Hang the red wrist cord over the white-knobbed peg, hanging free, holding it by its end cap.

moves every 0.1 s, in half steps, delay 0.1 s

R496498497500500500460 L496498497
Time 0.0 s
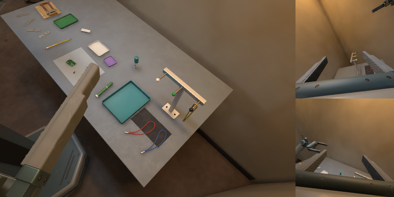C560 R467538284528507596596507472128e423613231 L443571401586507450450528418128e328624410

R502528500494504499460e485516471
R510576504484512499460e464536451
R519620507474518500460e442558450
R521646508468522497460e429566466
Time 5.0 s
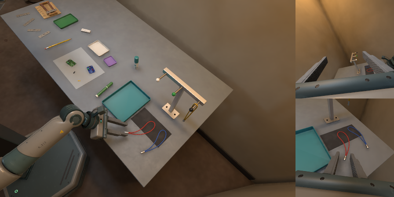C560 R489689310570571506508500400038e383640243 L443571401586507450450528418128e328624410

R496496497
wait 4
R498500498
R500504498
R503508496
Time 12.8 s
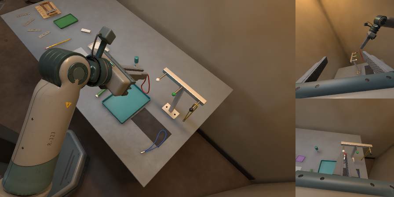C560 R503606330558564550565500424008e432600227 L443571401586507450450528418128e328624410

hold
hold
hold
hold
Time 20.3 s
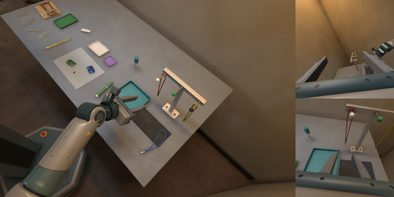C560 R504661333560562551566500424050e422613224 L443571401586507450450528418128e328624410

hold
hold
hold
hold
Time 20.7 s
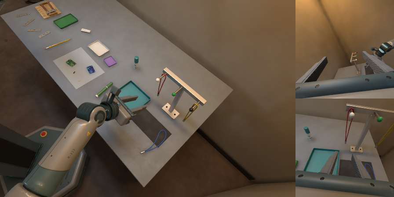C560 R504661333560562551566500424050e422613224 L443571401586507450450528418128e328624410

hold
hold
hold
hold
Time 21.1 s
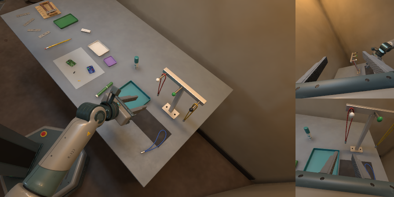C560 R504661333560562551566500424050e422613224 L443571401586507450450528418128e328624410

hold
hold
hold
hold
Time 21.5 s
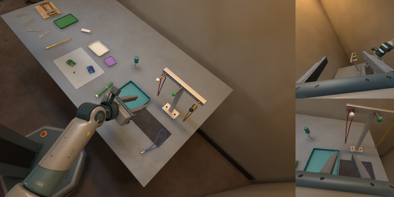C560 R504661333560562551566500424050e422613224 L443571401586507450450528418128e328624410

hold
hold
hold
hold
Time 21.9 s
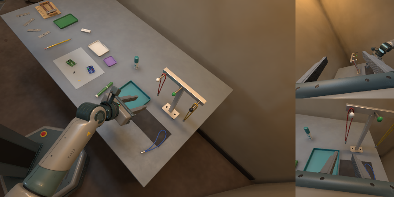C560 R504661333560562551566500424050e422613224 L443571401586507450450528418128e328624410

done
